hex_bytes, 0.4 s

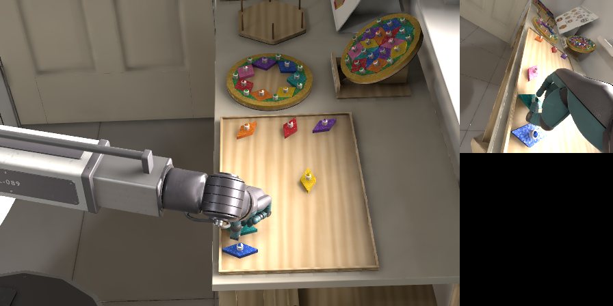R -26 1140 1003, 1 100 0, 35 0 94, 1, tips 18 33 104, 18 62 105, 7 36 86, -8 31 79, -18 32 70. Camera 1154, -3 68 73, 100 4 0

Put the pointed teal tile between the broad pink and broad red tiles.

8057F782A800800800FF580081880180A7DA7FB800800800800800800800800800
